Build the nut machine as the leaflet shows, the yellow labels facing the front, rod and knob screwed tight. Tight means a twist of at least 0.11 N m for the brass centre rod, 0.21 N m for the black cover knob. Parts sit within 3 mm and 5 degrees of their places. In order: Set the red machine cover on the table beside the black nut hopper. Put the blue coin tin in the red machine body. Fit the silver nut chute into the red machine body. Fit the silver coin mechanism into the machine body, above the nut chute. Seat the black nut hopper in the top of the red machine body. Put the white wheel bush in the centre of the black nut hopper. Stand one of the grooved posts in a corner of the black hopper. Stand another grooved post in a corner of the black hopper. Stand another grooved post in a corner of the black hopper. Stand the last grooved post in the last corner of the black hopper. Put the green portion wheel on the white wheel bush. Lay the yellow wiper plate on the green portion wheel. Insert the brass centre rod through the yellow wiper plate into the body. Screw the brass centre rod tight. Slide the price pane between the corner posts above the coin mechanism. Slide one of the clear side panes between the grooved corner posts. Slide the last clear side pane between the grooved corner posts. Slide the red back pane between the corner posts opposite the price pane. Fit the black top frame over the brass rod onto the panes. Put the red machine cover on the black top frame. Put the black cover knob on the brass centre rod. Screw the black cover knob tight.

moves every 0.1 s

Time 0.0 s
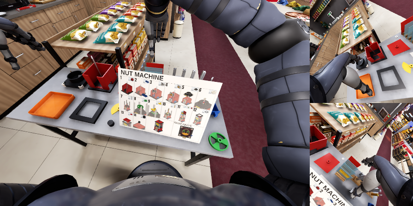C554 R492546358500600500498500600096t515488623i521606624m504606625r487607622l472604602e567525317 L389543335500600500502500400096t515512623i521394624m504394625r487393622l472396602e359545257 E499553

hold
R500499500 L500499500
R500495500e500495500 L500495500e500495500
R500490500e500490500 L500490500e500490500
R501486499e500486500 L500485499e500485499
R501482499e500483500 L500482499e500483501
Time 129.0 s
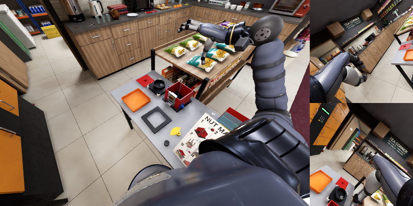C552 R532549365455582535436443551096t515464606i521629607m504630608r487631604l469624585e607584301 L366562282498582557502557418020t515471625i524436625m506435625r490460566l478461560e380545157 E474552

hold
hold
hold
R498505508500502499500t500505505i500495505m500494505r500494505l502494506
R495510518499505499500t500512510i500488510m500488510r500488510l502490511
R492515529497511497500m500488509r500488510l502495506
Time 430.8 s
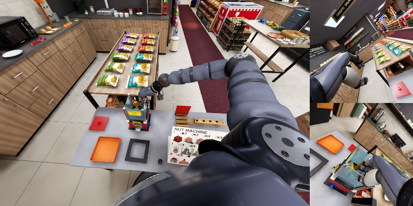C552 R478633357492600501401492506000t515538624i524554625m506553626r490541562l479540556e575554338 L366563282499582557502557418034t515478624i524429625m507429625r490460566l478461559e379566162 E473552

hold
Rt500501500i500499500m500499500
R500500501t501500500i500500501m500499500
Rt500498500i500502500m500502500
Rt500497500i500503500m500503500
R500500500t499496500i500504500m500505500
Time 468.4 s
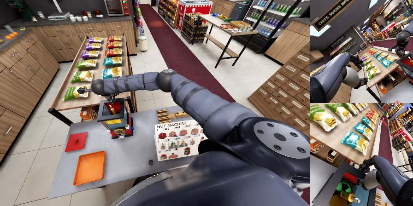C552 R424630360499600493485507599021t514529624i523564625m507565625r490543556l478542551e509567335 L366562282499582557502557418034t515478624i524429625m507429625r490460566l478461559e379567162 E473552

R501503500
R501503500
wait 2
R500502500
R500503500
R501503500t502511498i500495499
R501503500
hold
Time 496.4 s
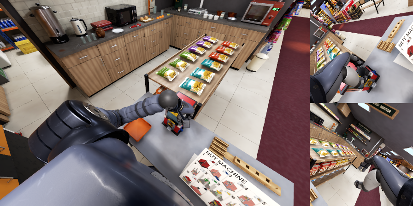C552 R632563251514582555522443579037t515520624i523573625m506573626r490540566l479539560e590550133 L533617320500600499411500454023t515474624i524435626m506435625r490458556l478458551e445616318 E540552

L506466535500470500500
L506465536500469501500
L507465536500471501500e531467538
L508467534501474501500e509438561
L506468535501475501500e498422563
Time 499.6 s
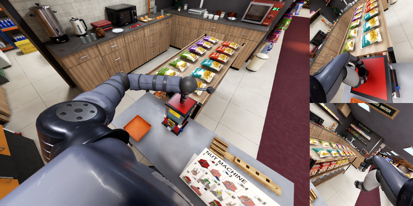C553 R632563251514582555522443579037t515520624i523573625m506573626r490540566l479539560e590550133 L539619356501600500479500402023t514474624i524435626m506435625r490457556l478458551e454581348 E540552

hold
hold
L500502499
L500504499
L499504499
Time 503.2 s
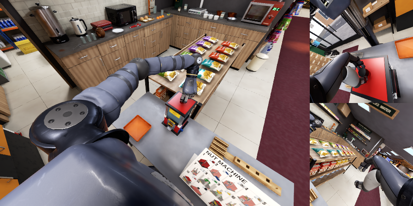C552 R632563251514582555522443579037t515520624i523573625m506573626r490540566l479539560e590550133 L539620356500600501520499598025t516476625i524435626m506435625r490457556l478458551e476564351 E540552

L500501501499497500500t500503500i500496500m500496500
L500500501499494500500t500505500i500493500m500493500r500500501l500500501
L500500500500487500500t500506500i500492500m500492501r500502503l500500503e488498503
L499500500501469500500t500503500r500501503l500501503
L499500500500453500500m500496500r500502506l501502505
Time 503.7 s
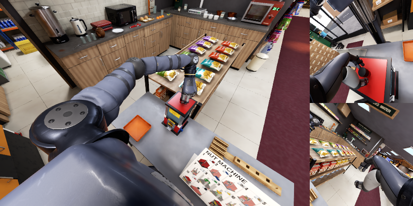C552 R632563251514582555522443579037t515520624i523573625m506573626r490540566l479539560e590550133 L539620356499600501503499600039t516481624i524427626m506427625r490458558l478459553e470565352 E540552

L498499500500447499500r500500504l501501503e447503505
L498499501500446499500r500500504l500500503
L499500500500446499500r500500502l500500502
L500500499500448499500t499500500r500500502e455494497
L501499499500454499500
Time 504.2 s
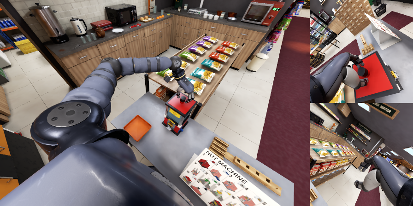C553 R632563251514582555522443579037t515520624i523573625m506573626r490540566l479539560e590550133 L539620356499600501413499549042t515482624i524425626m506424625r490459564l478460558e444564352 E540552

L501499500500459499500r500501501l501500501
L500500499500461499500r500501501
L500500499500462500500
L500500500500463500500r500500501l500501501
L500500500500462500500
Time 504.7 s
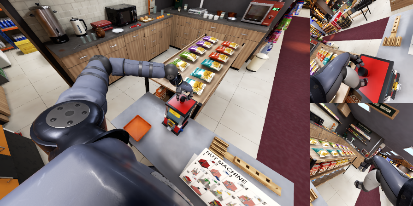C552 R632563251514582555522443579037t515520624i523573625m506573626r490540566l479539560e590550133 L539620356499600500403499478042t515482624i524425626m506424625r490460566l479461559e436562351 E540552

L501499500500458499500
L501499500500454499500
L500500500500451500500
L501500500500448501500
L501501501500446501500e549514500
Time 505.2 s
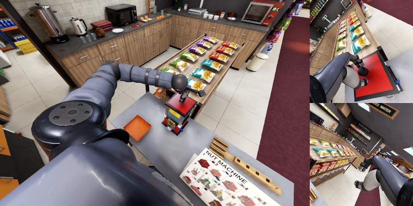C552 R632563251514582555522443579037t515520624i523573625m506573626r490540566l479539560e590550133 L539620356501600499455499411042t515482624i524425626m506424625r490460566l478461560e448569352 E540552

L500501500501449501500
L500500500501462502500
L500500499500476502500
L499500500500489501500
hold
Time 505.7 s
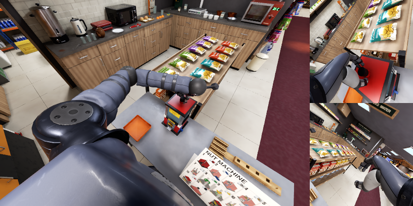C552 R632563251514582555522443579037t515520624i523573625m506573626r490540566l479539560e590550133 L539620356501600500514500401042t515482624i524425626m506424625r490460566l478461560e463574351 E540552

hold
hold
L500500499
Lt500499500i500502499
Lt500491500i500506499m500509500
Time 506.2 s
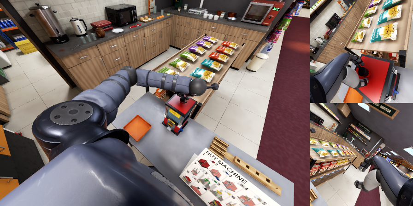C552 R632563251514582555522443579037t515520624i523573625m506573626r490540566l479539560e590550133 L539620356500600500514500401041t515481624i524426626m506424625r490460566l478461560e463574350 E540552

L500500500500501500500t500489500i500506500m500511500
L500500501500504500500t500498500i500501500m501500500
L499500501500507500500t501491498i499506499m500502499r500500498l501499499
L499500500500520500500t502479493i499511497m500508496r500500497l501500497
L500500500499539500500t503468488i498516496m499515495r500500497l501500497e465486505
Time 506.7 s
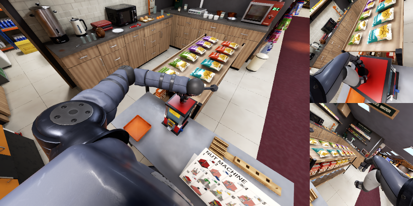C552 R632563251514582555522443579037t515520624i523573625m506573626r490540566l479539560e590550133 L539620356500600500498500400024t515472624i524433625m506432624r490460565l479461559e459573351 E540552

L499500501499550500500t503471489r500500497l501500497
L499500501500554499500t503471489i498515496r500500497l501500497
L500500501500554499500r500500497
L500500500500553500500i498516495r500500497l500500498e469480499
L501500500499548500500r500499497l500500498e480470502
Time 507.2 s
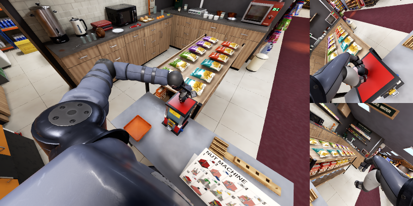C552 R632563251514582555522443579037t515520624i523573625m506573626r490540566l479539560e590550133 L539620356498600500416499446022t516471624i523433625m505434624r490460560l479461554e439564352 E540552

L501500500499541499500e491470503
L500500500499536499500i498515496r500499498l500499498
L500500500499535499500t502472489i499514496m501510496r500499498
L501500500500535499500e509499502
L501500500500535500500t501474490r499499499l500499499
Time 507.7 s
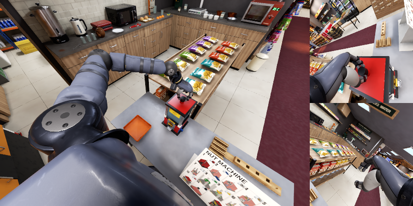C552 R632563251514582555522443579037t515520624i523573625m506573626r490540566l479539560e590550133 L538620356499600500401499514023t516471624i524434625m506434624r490459557l479460552e438556353 E540552

L501499499500537500500t501475491i498513496m500510497r499499499e519505503
L501500499500543500500m499509497l500499499
L501500499500548500500t502476491r500499499
L501500498500551500500t502476492e544507501
L501500498500553500500t502477492i498512497
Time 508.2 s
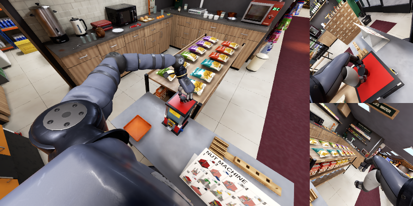C553 R632563251515582555522443579037t515520624i523573625m506573626r490540566l479539560e590550133 L539620356500600501443500582023t515472624i524434625m506434624r490457556l478459551e454560354 E540552

L501499498500555501500e556499496
L500499498500551501500m500508497
L500499498500538501500
L500499498500524501500
L499499498501511501500t501478492i499511496m500507497
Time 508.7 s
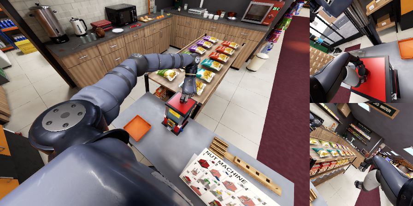C553 R632563251514583555522443580037t515520624i523573625m506573626r490540566l479539560e590550133 L539620356501600499517501598023t516472624i524434625m506434624r490457556l478459551e476560351 E540552

Lt500478493
Lt500479493m500506498
Lt501476492i498511497m500507498
Lt501482495i498508498m500505498
Lt500495499i500502499m500502499
L500499498t500501500i500499500m500499500
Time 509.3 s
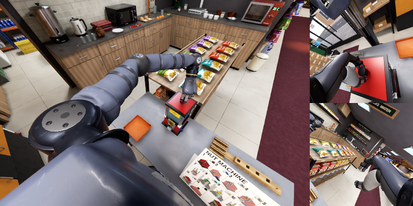C553 R632563251514582555522443580037t515520624i523573625m506573626r490540566l479539560e590550133 L539620356500600500520500598024t515473624i524434625m506434624r490457556l478459551e477560351 E540552

L500499498500499500500t500502500i501498500m500498500
L499500499500498500500t500502500i500496500m500496500
L499500500501495500500t500503499i500495500m500495500
L500500500501488501500t499506499i500494500m500494500r500501502l500501501
L499500500500470501500m500495501r500502506l501502505e474499506
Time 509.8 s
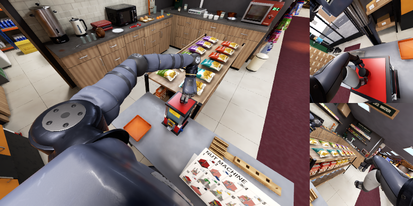C552 R632563251514582555522443579037t515520624i523573625m506573626r490540566l479539560e590550133 L539620356500600500511500599036t515479624i524428625m506428624r490458556l478459551e474561352 E540552

L499500501500454500500t500503501i500497501r500501504l500501504
L498499501500447499500r500501507l501501506
L498499500500446499500m500499500e446497503
L499500500500447500500r500501505l501501504
L500500500500449499500r500500502l500500502e457489498
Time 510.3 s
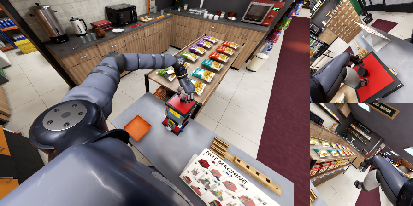C553 R632563251514582555522443579037t515520624i523573625m506573626r490540566l479539560e591550133 L539620356499600500426499567042t515482625i524425626m506425625r490460565l479461558e450559354 E540552

L501500499500455499500e468483498
L500499500500462499500
L499500500501465500500
L499500500500466500500e491486499
L500499499500468499500
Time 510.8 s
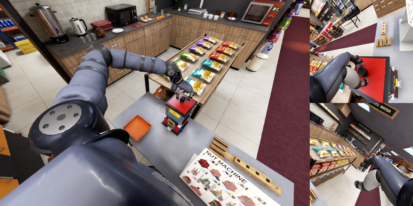C552 R632563251514582555522443579037t515520624i523573625m506573626r490540566l479539560e590550133 L539620356499600500400499499042t515482625i524425626m506425625r490460566l478461560e438551353 E540552

L500500499500468500500
L500500499500466500500
L501500500500462500500e509504502
L501500501500459500500
L501499501501454500500
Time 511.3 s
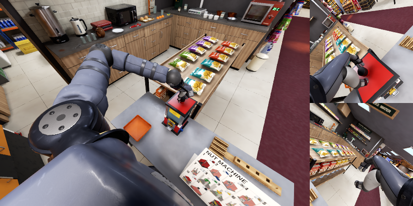C552 R632563251514582555522443579037t515520624i523573625m506573626r490540566l479539560e590550133 L539620356500600499422499437042t515482625i524425626m506425625r490460566l478461560e442552354 E540552

L501500501501448500500e540510503
L501500500500446500500
L501500500500448501500e548510499
L500500500500459501500
L500500500500474501500
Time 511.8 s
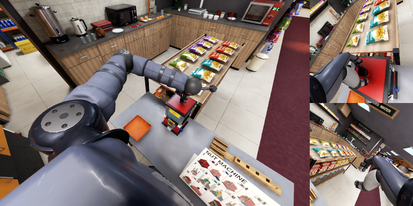C552 R632563251514582555522443579037t515520624i523573625m506573626r490540566l479539560e590550133 L539620356501600500503500400042t515482625i524425626m506425625r490460566l478461560e462558354 E540552

L499500500500487502500
hold
L499500499
L499501499500500500500
hold
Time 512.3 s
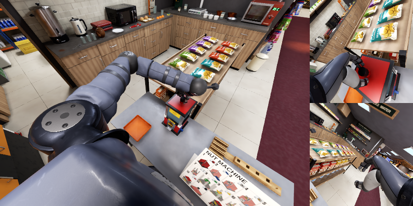C552 R632563251514582555522443579037t515520624i523573625m506573626r490540566l479539560e590550133 L539620356500600500514500401042t515482625i524425626m506425625r490460566l478461560e466559354 E540552

L500500500t500496500i500505500m500503500
L500500500500501500500t500488500i500507500m500511500
L500500501500502500500t500492500i500507500
L500500500500505500500t500494500i500507500m500505500
L500500500500510500500t500495499i499504499m500502499
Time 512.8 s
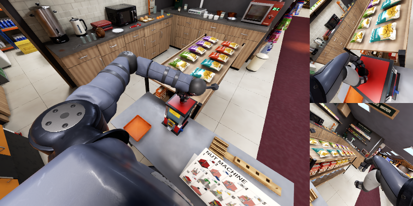C552 R632563251514582555522443579037t515520624i523573625m506573626r490540566l479539560e590550133 L539620356500600500510500401026t515474625i524433626m506433626r490460566l478461560e465559354 E540552

L500500500500526500500t501483495i499508498m500507497r500500498l500500498e478491503
L500500500499543500500t502476491i498511496m500511495r500500497l501500497
L499499500499552500500t501481493i499508497m500509496r500500497
L499499500500554499500t501480493i499509497m500510496r500500497l501499497e455490498
L500499500500550499500t501476492i498512497m500512496r500500497
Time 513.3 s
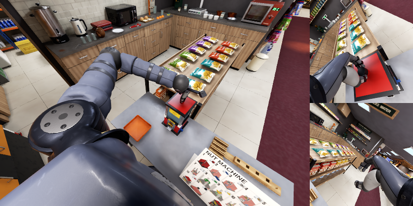C553 R632563251514582555522443579037t515520624i523573625m506573626r490540566l479539560e590550133 L539621356499600500438499421022t517471624i524434625m506434625r490460562l479461556e447555354 E540552

L500499500500546499500t501472489i498514495m500514494r500500497l500500498e475485497
L500499500499541499500r500500497l500500498
L500499500499535499500t501474490i498513496m499513495l500500498
L500498500499532499500i498512496r500499497l500499498
L500498500500531499500t501477492i498510497m499511496l500499498
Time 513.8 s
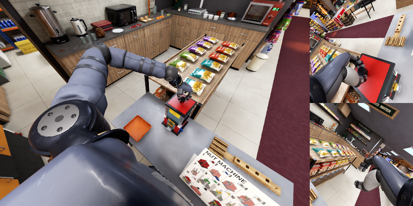C553 R632564251514582555522443579037t515520624i523573625m506573626r490540566l479539560e590550133 L538621356499600499401499484022t516471624i524435625m506434625r490460558l479460553e438549353 E540552

L500499500500531500500t499485495i499507498m500508497
L501498500500531500500t499484495r500499499l500499499
L501498500500532500500t499482495i499508498m500509497e509518501
L501498500500536499500t500479493i499509497m500510496r499499499
L500498500500542499500t500477492i499510497r499499499
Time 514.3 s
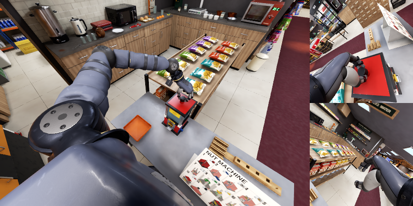C553 R632563251514582555522443579037t515520624i523573625m506573626r490540566l479539560e590550133 L539620356499600500410499543022t516472624i524435625m506434625r490458556l478458551e443554354 E540552

L501499499500547500500
L501499499500551501500t500477492i498510497m500511496e546506501
L501498499500553501500r500499500
L501498498500554500500e555500496
L501498498500550500500
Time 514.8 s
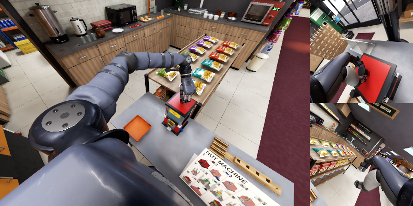C553 R632563251514582555522443580037t515520624i523573625m506573626r490540566l479539560e590550133 L539621356501600500482500598022t516472624i524435625m506434625r490457556l478458551e466558353 E540552

L501498498500537501500
L501498498500522501500
L501498498501511501500
Lt499478492m500510496
hold
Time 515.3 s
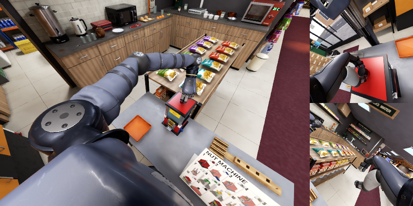C553 R632563251514583555522443580037t515520624i523573625m506573626r490540566l479539560e590550133 L539621356501600500521500598022t516472624i524435625m506434625r490457556l478458551e477558351 E540552

hold
Lt499485496i499506499m500507498
L500498498500499501500t500497500i500501500m500502500
Lt500501500i500499500m500499500
L500498498501498501500t500502500i500498500m500497500
L500499499501495501500t500502500i500496500m500496500
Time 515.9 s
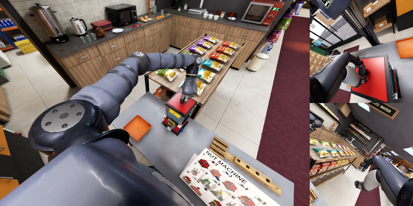C553 R632563251514582555522443579037t515520624i523573625m506573626r490540566l479539560e590550133 L539620356500600500519500598027t517475625i524433625m506433625r490457556l478458551e477558351 E540552

L500500500501489500500t499504499i500494500m500494500r500500501l500500501
L499500500500472500500t498507499i500493500m500494500r500502503l501502503e474498506
L499500500500456500500r500503504l501503504
L498500501500448500500t499503500r500502507l500501503
L498500500500446500500m500499500l501502503e448495504
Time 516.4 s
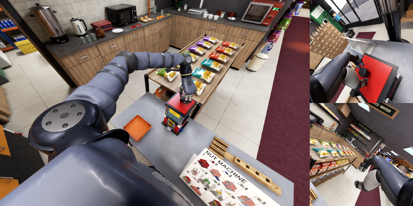C552 R632563251514582555522443579037t515520624i523573625m506573626r490540566l479539560e590550133 L539620356499600501460499592042t515482624i524425625m506425625r490460561l478461555e460559354 E540552

L498500500500447500500r500500504l501500504
L500499499500449499500r500500502
L500499499500455499500r500500502l500499503e469483498
L500500499500462499500
L500500500500466499500
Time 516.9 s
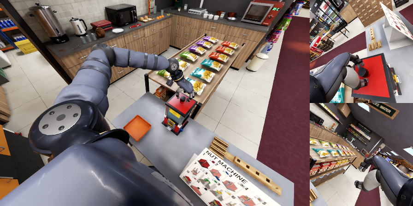C552 R632563251514582555522443579037t515520624i523573625m506573626r490540566l479539560e590550133 L539620356499600500404499527042t515482624i524425625m506425625r490460566l479461560e441551354 E540552

L499501500500469500500
L499500500500470500500e497484499
Re499500500 L500500499500471500500
L501499499500471500500
L501499500500467500500
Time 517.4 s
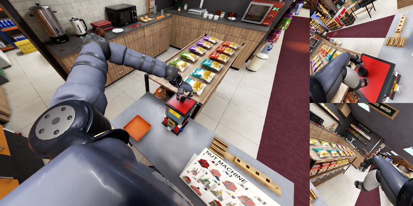C552 R632563251514582555522443579037t515520624i523573625m506573626r490540566l479539560e590550133 L539620356499600500404499471042t515482624i524425625m506425625r490460566l479461560e440545354 E540552

L500501500500462500500
L500500501500458500500
L500500501500452500500
L501500500501448500500e541508503
L501500500501446501500
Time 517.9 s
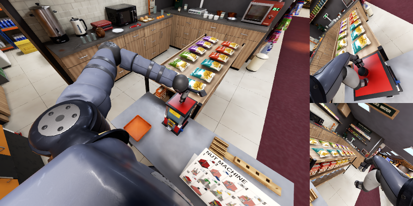C552 R632563251515582555522443579037t515520624i523573625m506573626r490540566l479539560e590550133 L539620356501600499457499410042t515482624i524425625m506425625r490460566l479461560e452550355 E540552

L501499500500450501500
L500500499500464501500
L499500500500478501500e522503497
L498501500500490501500
hold
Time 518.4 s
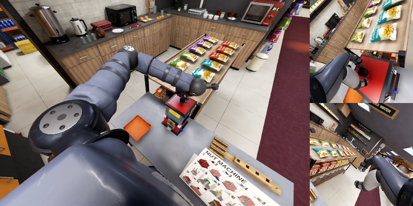C552 R632563251514582555522443579037t515520624i523573625m506573626r490540566l479539560e590550133 L539620356501600500514500401042t515482624i524425625m506425625r490460566l479461560e467554354 E540552

hold
hold
hold
hold
L500500501
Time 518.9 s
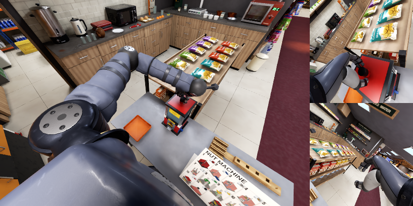C552 R632563251514582555522443579037t515520624i523573625m506573626r490540566l479539560e590550133 L539621356500600500514500401042t515482624i524425625m506425625r490460566l479461560e467554354 E540552

hold
hold
Lt500499500i500501500m500502500
L500500500500502500500t500490500i500510500m500510500
L500500500500505500500t500489500i500511500m500511500
L500499500500511500500t500497500i500501500m500502500
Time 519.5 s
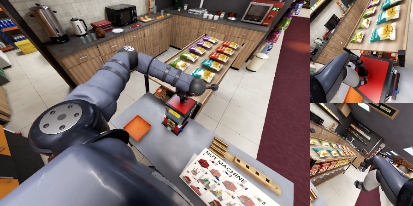C552 R632563251514582555522443579037t515520624i523573625m506573626r490540566l479539560e590550133 L539621356500600500510500401027t515475624i524433626m506432626r490460566l479461560e466554354 E540552

L500500500499528500500t501490498i499504499m500505498r500500498l500500498
L500500500500545500500t502478493i498510497m500510495r500500497e461490503
L498500500500552500500t502474491i498513496m499513495r500500497l501500497
L498499500500553499500t501473490i498511496m499513495r500500497
L499499501500550499500r500500497l501499498e463491497
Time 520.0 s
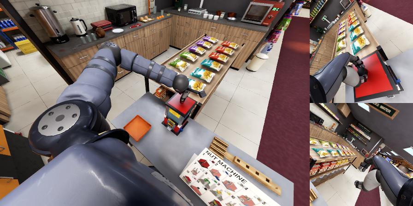C552 R632563251514582555522443579037t515520624i523573625m506573626r490540566l479539560e590550133 L539621356499600500437499422021t518471623i523435625m505434625r490460563l479461557e447550355 E540552

Re501499500 L499499501500546499500t500472489i499514495m500516494r500500497l501500498e476483497
L500499501499540500500r500500497l500500498
L500499501499534500500t499472489l500500498
L500499501500530499500t499473489i498513496m500515494r500499497l500500498
L500499501500528499500t498476491i498510497m500513495l500499498
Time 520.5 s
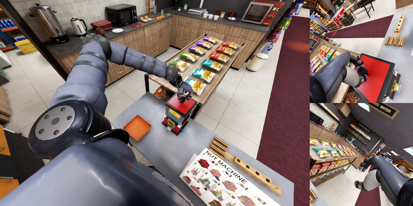C552 R632563251514582555522443579037t515520624i523573625m506573626r490540566l479539560e590550133 L539621356499600500401499483021t517471624i524436624m506434625r490460559l479460554e440544354 E540552

L500499501500528499500r500499498l500499498
Re500500501 L501499501500529500500t498478492i498510497m500512495r500499498e501521501
L501499501500530500500t498479493m500512496l500499499e502532500
L501499501499532499500e508533500
L501499501499540500500t497479493i499509498m499511496r499498499l500499499
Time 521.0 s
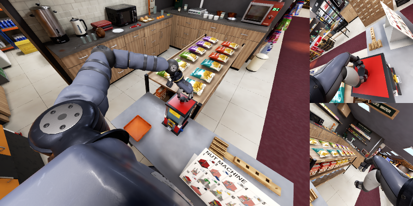C552 R632563251514582555522443579037t515520624i523573625m506573626r490540566l479539560e590550133 L539621356500600500408499538021t517471624i524436625m506434625r490459556l478459551e442555354 E540552

L501499501500548500500t497480493
L502499501500552500500t497481494m500511496
L502499500500554500500i499508498
L502499500500555501500m500510496e557500496
L502499500500552501500e556493494
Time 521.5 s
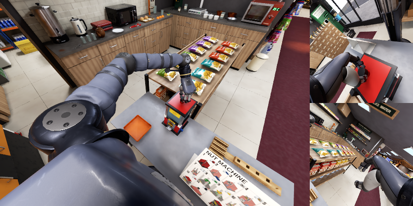C553 R632563251515582555522443579037t515520624i523573625m506573626r490540566l479539560e590550133 L539620356501600501479500598022t517472624i524436625m507434625r490457555l478458551e466560353 E540552

L502499499500539501500t497482494
L502499499500525501500
R500500499 L502498498500513501500
hold
hold
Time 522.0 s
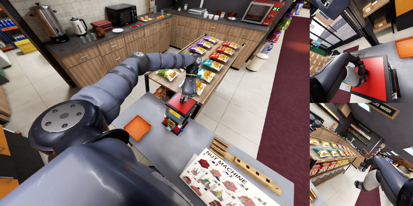C553 R632563251514582555522443580037t515520624i523573625m506573626r490540566l479539560e590550133 L539620356500600500521500598022t517472624i524436625m506434625r490457555l478458551e477559351 E540552

hold
Lt497486496i499506498m500508497
L502499498t499495499i500502499m500503499
R501500500 L502499498500499500500t500501500i500499500m500499500
L501499499500498500500t500502500i500498500m500498500
L501499499500495501500t499503500i500497500m500497500
